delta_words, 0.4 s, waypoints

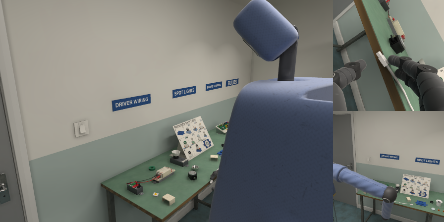R 297 780 1348, -94 19 27, 0 -83 56, 52, tips 0 -58 176, 15 8 177, -15 25 178. Base. Camera 1584, 0 22 98, 100 2 0

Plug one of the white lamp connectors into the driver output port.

R right 0 close 27t500529502i500500500m500500500 B500500500
